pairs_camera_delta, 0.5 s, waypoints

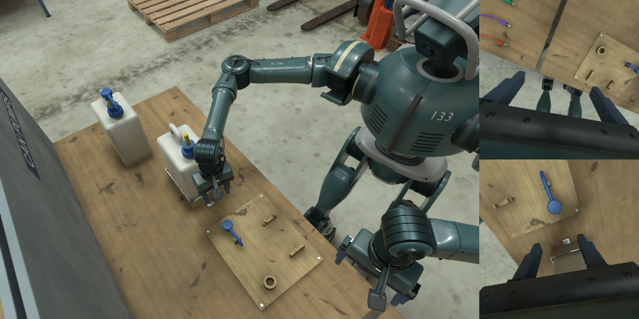R -71 110 955, 5 61 79, -88 40 -25, 60. L 254 236 611, 5 62 78, -74 -50 44, 110. Base. Camera 1718, -5 -62 -78

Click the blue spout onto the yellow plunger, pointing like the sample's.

R: position x=+29 y=+94 z=+59 rotation rx=-0.7 ry=-5.0 rz=-6.3 | L: position x=+0 y=+0 z=+0 | base forward=+0 left=+0 turn_left=+0.0
